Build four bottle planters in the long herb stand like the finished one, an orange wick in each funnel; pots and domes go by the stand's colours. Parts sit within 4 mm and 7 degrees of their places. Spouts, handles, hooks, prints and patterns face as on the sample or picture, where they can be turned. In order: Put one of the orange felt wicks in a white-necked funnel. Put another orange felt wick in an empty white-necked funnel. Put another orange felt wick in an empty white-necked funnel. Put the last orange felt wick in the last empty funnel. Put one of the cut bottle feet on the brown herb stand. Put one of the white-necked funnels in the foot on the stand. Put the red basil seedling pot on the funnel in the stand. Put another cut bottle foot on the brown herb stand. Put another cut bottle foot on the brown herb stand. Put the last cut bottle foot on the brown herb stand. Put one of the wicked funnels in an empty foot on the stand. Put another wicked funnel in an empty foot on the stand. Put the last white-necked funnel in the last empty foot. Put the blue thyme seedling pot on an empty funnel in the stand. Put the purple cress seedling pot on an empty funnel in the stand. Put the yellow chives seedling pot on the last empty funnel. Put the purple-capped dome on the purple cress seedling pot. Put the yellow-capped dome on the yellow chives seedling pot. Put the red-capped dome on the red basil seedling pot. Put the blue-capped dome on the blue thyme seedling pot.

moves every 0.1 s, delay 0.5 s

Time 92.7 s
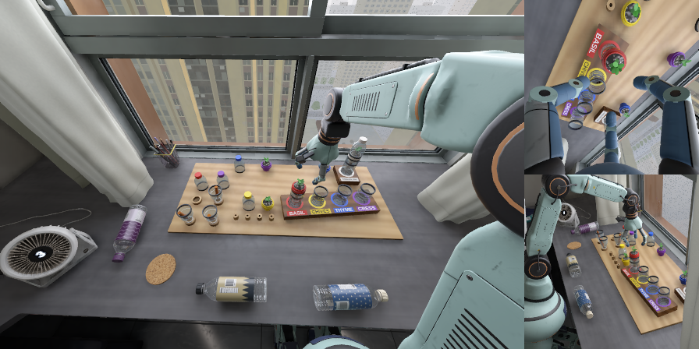C547 R535610357494599512491488599071t500456647i537522646m462521647e547515270

R448510491498499500500
R448511491498500500500
R449511491498500500500
R450511492498500499500
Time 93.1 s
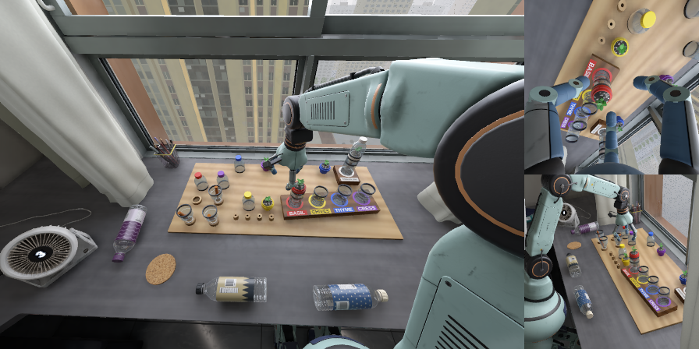C547 R516613353496599509491491599071t500456647i537522646m462521647e541516272

R449511491
R450513491498500500500
R451516491
R453522492498500500500
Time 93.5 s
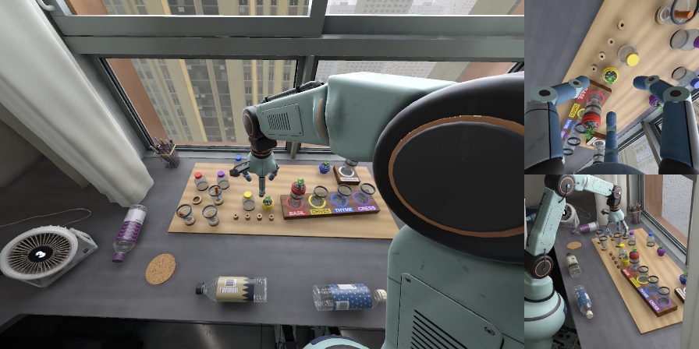C547 R491618348497600506491494599071t500456647i537522646m462521647e533520276

R455526493
R463529494499499500500
R472529495499499500500
R482525497
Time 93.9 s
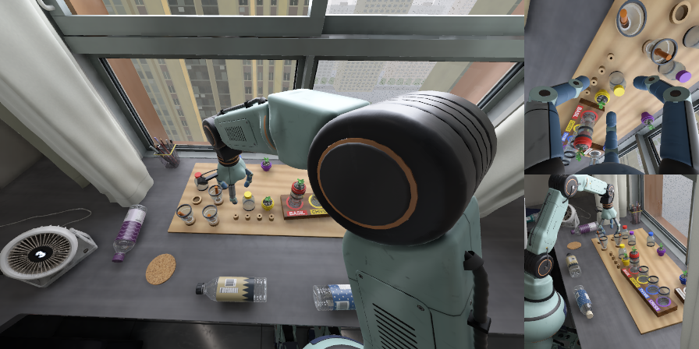C547 R471622344499600504491496600071t500456647i537522646m462521647e521526281

R489518498
R496509499
hold
hold
